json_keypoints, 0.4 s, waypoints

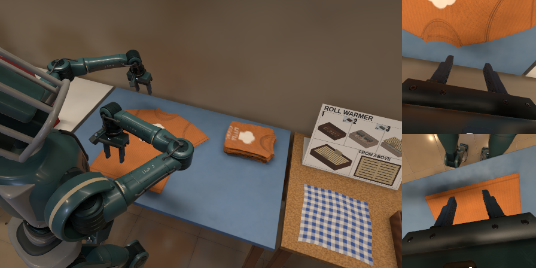R 269 27 959, -21 -8 -97, -37 93 0, 53. L 629 278 960, 19 6 -98, -34 94 0, 61. Base. Camera -17 -642 1808, 53 43 -73, 66 -75 4
{"right": {"points": [294.2, 36.6, 1075.7, 282.1, -7.1, 958.8, 255.4, 60.6, 958.9]}, "left": {"points": [606.9, 270.5, 1077.8, 615.5, 316.1, 960.0, 643.2, 240.3, 960.4]}, "base": [0.0, 0.0, 0.000]}

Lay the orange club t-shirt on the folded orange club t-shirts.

{"right": {"points": [267.9, 90.9, 1035.7, 267.9, 52.1, 916.4, 239.5, 119.0, 916.8]}, "left": {"points": [615.2, 273.1, 1025.8, 619.2, 313.8, 907.1, 646.4, 245.0, 907.5]}, "base": [0.0, 0.2, 0.000]}
